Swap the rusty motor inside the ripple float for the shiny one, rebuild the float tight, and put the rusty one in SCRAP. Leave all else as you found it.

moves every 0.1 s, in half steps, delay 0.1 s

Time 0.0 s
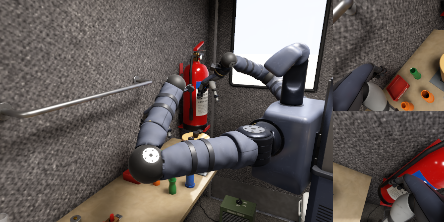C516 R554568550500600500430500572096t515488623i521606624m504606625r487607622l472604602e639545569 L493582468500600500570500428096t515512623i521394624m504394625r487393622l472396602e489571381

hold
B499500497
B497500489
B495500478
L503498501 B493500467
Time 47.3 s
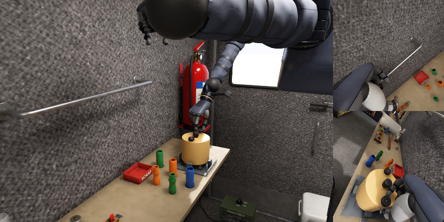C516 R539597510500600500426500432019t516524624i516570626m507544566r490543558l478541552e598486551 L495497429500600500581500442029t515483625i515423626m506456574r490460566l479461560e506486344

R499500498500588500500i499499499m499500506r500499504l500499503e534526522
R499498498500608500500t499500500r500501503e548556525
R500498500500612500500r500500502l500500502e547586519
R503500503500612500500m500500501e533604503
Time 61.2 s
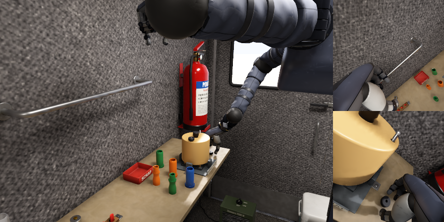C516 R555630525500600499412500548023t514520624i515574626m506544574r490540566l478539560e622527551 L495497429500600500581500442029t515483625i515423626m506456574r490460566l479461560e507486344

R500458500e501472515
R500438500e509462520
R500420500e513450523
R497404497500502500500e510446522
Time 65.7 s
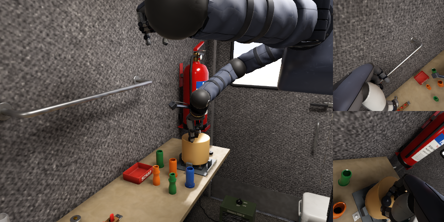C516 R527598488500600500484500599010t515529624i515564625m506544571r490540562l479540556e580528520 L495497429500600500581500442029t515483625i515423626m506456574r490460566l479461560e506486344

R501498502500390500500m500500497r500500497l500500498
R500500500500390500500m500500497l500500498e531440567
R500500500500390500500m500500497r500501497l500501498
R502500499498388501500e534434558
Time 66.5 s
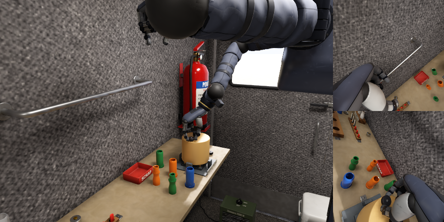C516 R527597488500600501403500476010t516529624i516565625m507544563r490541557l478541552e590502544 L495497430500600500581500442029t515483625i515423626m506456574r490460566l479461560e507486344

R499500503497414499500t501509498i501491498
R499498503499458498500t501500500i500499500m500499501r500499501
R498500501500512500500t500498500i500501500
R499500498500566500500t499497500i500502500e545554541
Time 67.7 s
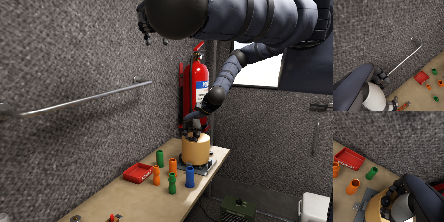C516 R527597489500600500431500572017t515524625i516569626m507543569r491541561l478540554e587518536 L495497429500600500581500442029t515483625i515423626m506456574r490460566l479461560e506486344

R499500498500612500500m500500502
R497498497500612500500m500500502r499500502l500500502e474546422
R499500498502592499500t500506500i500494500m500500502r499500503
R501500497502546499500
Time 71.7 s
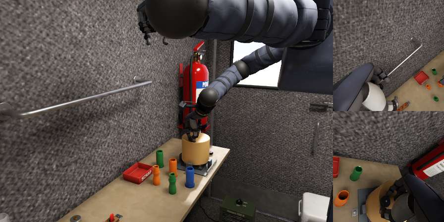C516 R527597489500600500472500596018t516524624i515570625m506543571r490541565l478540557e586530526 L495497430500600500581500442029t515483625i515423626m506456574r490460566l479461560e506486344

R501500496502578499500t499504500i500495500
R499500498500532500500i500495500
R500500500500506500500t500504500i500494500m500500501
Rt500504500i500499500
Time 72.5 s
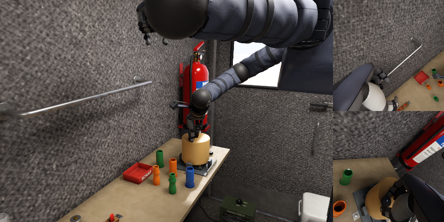C516 R527597488500600500481500598011t516528624i516565625m506544573r490541564l479539558e583533520 L495497429500600500581500442029t515483625i515423626m506456574r490460566l479461560e507486344

R503500501498388501500t501515496i502484495m500500497r500500497l501501497
R502500499500390500500m500500497e534438577
R502500499500390500500m500500497r500500497l500500498
R502500499498388501500t500515495m500500497r500500497l500500498e535432562
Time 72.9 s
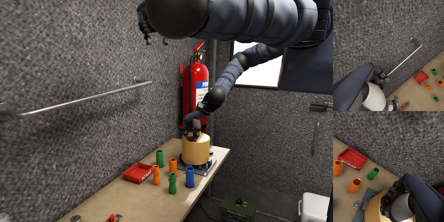C516 R527597488500600501415500552011t516528624i516564625m506544569r490541561l479540555e590522536 L495497429500600500581500442029t515483625i515423626m506456574r490460566l479461560e507486344

R502500499498388501500
R502500499498388501500m500500497r499501497l500501498e499414526
R502500499497396499500
R502500499497408499500e449408476
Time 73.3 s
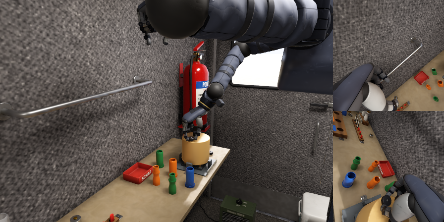C516 R527597488500600501404500472010t516530624i515566625m507544565r490541558l479540553e594506546 L495497430500600500581500442029t515483625i515423626m506456574r490460566l479461560e507486344

R500500500497422499500t500510498i502487497m500501499l500500499
R499498503498452501500t501503499i501496499m500501500l501500500
Rt501499500i500501500m500500501r500500501l500500501
Rt501498500i500502500l500500501
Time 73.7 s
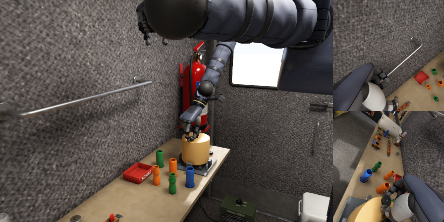C516 R527597488500600500427500432012t516529624i515566626m507544564r490541557l479541552e582488538 L495497429500600500581500442029t515483625i515423626m506456574r490460566l479461560e506486344

Rt500497500i500503500
hold
Rt500499500
hold
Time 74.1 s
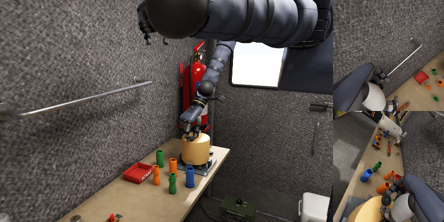C516 R527597489500600499427500432016t516526624i515570626m507544565r490541558l478541553e582487538 L495497430500600500581500442029t515483625i515423626m506456574r490460566l479461560e506486344

Rm500500502r500499501l501500501
R501500497500516500500t500499500m500499505r500499504l501498503
R501500497500548500500m500500506e565578555
R503500501502572499500t499498501m500500502r500499503l501498503e578604555
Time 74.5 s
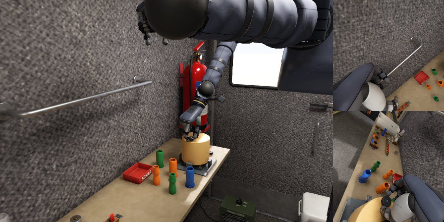C516 R527597488500600500421500439016t516526624i515570626m507543569r490540561l479539555e583489540 L495497429500600500581500442029t515483625i515423626m506456574r490460566l479461560e506486344

R500498506502590499500m500500502r500500502l500500502e563608528
R499498503501602502500m500500502r500500502l500500502e538604499
R498500501501610502500r500500502
R497500499501612502500m500500502r500500502l501500502e483580453
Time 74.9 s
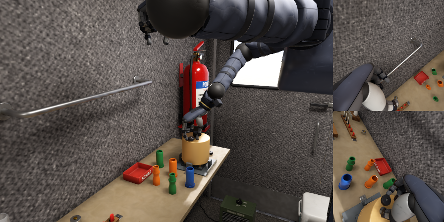C516 R528597489500600499400500504018t515524625i515570626m507543572r490540563l478539557e596511546 L495497430500600500581500442029t515483625i515423626m506456574r490460566l479461560e507486344

R499500498502612499500m500500502r500500502
R499500498502612499500l500500501e458562426
R499502498502612499500
R499500496502612499500e460552414
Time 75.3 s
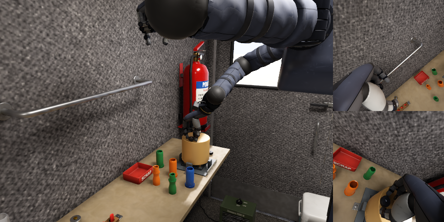C516 R527597489500600499436500577018t515524625i515570626m507543574r490540566l479539559e592527535 L495497429500600500581500442029t515483625i515423626m506456574r490460566l479461560e506486344

R501500496502612499500
R499500496502610499500t500503500i500497500
R501502496502578499500t500507500i500494500e479522437
Ri500494500
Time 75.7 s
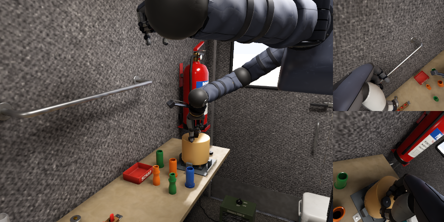C516 R527597488500600500511500599016t515525625i515568626m507543574r490540566l478538559e585538517 L495497429500600500581500442029t515483625i515423626m506456574r490460566l479461560e506486344

R498498501500506500500t500505499i500496499r500501500
R501500502500498500500t501509497i501491497m500500498r500501498l501501498
R500500500500466500500t502514496i502487496m500500497r500500497
R498500501500422500500t502516495i502487496m500500497r500500497l501501497
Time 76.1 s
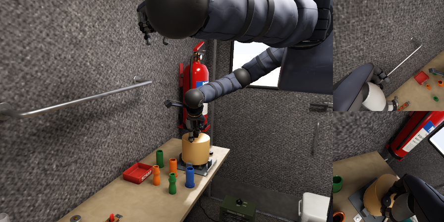C516 R527597488500600500515500599012t515528625i515565625m507543573r490540564l479539558e583538513 L495497429500600500581500442029t515483625i515423626m506456574r490460566l479461560e507486344

R498498501500396500500i502486496m500500497r500500497e523460579
R503498501500390500500t500516495i502485495m500500497r500500497l500500498
R503498501500388500500m500500497r500500497l500500498e533444584
R500498500498388501500m500500497r500500497l500500498
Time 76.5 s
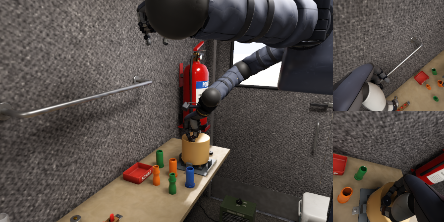C516 R527597488500600501443500582010t516529624i515565625m507543569r490540561l479540555e588531528 L495497429500600500581500442029t515483625i515423626m506456574r490460566l479461560e507486344

R500500500498388501500m500500497l500501498e538436574
R500498500500388500500m500500497r500501497l500501498
R502498499500388500500m500500497l500501498e523424551
R502500499497388499500
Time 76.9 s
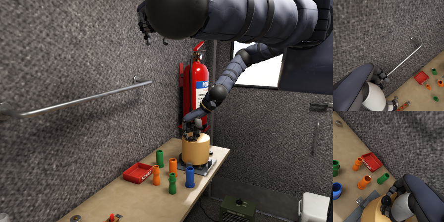C516 R527597488500600501401500513010t516529624i515565625m507543565r490541558l478541553e595518543 L495497429500600500581500442029t515483625i515423626m506456574r490460566l479461560e507486344

R500500500497400499500t499515496m500501498r499501499l500501499e474402510
R500498500497416499500
R501500497497424499500t499514496e425392453
R498498501498448501500t500506498i501492498
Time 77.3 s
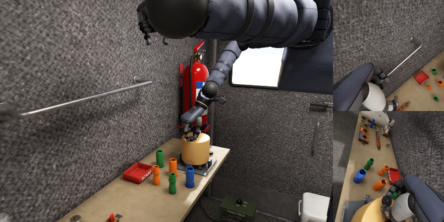C516 R527597488501600500416501445010t515530624i515566625m507544563r490542556l478542551e590498545 L495497430500600500581500442029t515483625i515423626m506456574r490460566l479461560e507486344

R497496503499478503500t502500500i500499500m500499501r501500500
R500498500500510500500t501499500i500502500
R502500499500542500500t500498500i500503500e563580551
R501500502500560500500t500499500i500503500
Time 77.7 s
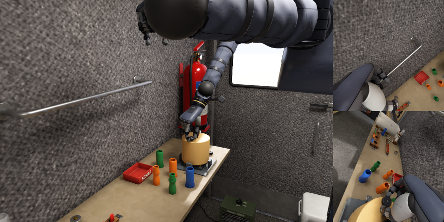C516 R527597488501600500421500439013t516527624i515567625m507544564r491542556l478542551e584490541 L495497429500600500581500442029t515483625i515423626m506456574r490460566l479461560e507486344

R498498505500572500500
R499498503500588500500t500499500e552610502
R497500499503604501500
R497500499503612501500e492586456
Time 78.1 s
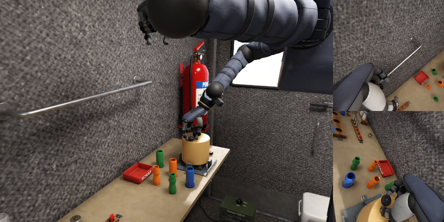C516 R527597488501600499400501493015t516526624i515569625m507543564r491542556l478542551e599513547 L495497430500600500581500442029t515483625i515423626m506456574r490460566l479461560e507486344

R499500498501612502500t500499500m500500503r500499502l500499501
R499500498501612502500m500500506r499499504l501497503e461564429
R499502498502612499500t499499500m499500506l500499503e453554419
R499500496501610497500m499500505l500499502e449542414
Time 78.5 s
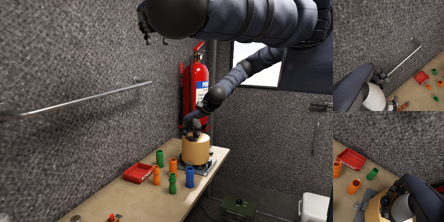C516 R527597489499600499429500570016t516525624i515569625m507543568r490541559l478540553e596530536 L495497429500600500581500442029t515483625i515423626m506456574r490460566l479461560e506486344

R499500496501610497500r500500502l500500502
R499500496502612499500m500500501l501499502e463536409
R501500496502598499500t501500500r500500502l501500502e463514428
R501500497502554499500r500500502
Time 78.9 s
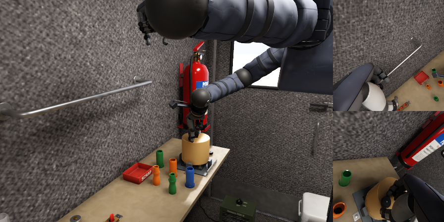C516 R527597488500600500503500600017t515524624i515569625m506543571r490541562l478539556e587539518 L495497429500600500581500442029t515483625i515423626m506456574r490460566l479461560e506486344

R500500500500516500500m500500501r500500502l500500502
R500500500500502500500m500500502r500500502
Ri500501500r500500502l500500502
Rt499500500m500501502r500500502
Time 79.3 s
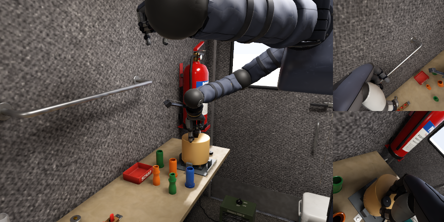C516 R527597488500600500518500598017t516524624i515569625m506543572r490541564l478539558e584539513 L495497429500600500581500442029t515483625i515423626m506456574r490460566l479461560e506486344

Rt499505500i500495500m500501502l501500501
Ri500495500
R502500499t500505500i500495500
Rt500501500i500499500
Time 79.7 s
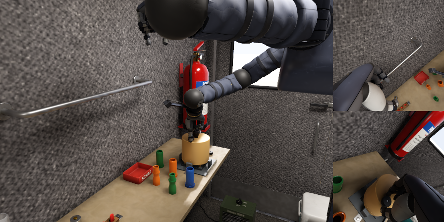C516 R527597488500600500518500598013t515527625i515567625m506544574r490541566l479539559e584539513 L495497429500600500581500442029t515483625i515423626m506456574r490460566l479461560e506486344

R503500501500486500500t501507498i501493498m500500499r500500499l500500499
R501500502500444500500t501513496i502487496m500500497r500500497l500500497e509480543
R501500502500408500500t501515495i502485495
R501498502500392500500t500515496i502485496m500500497r500500497e526454584
